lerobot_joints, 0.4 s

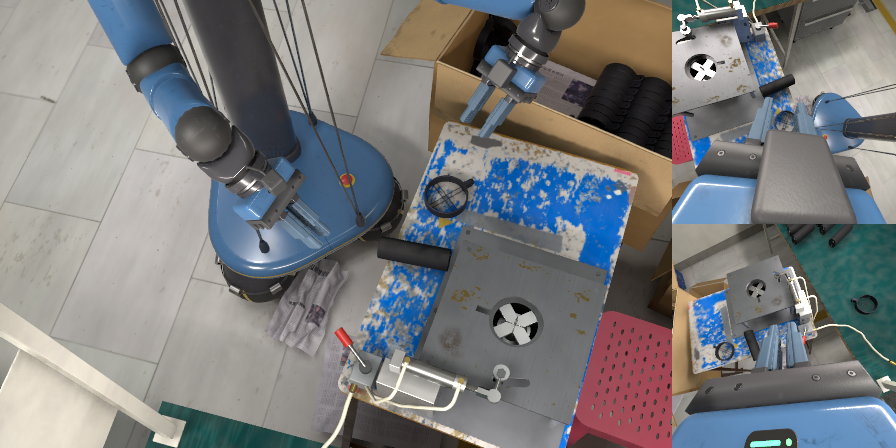R joints 0 13 112 20 -84 157, 614 -136 1139, 62 35 -71, 49 -87 0, 12. L joints 19 18 91 48 -109 -83, 541 208 1065, 12 -69 -71, -98 -17 0, 32. Torso joints 828. Camera 1080 -265 2092, -43 15 -89, 49 86 -9
{"right_j1.pos": -0.3, "right_j2.pos": 12.6, "right_j3.pos": 112.4, "right_j4.pos": 20.1, "right_j5.pos": -84.2, "right_j6.pos": 156.7, "right_grip.pos": 13, "left_j1.pos": 18.8, "left_j2.pos": 17.6, "left_j3.pos": 91.0, "left_j4.pos": 47.6, "left_j5.pos": -109.0, "left_j6.pos": -82.8, "left_grip.pos": 34, "t1.pos": 827.6}

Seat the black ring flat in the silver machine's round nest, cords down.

{"right_j1.pos": -0.3, "right_j2.pos": 12.7, "right_j3.pos": 112.5, "right_j4.pos": 20.2, "right_j5.pos": -84.4, "right_j6.pos": 156.8, "right_grip.pos": 13, "left_j1.pos": 18.8, "left_j2.pos": 17.6, "left_j3.pos": 91.2, "left_j4.pos": 47.6, "left_j5.pos": -109.2, "left_j6.pos": -82.6, "left_grip.pos": 34, "t1.pos": 788.9}
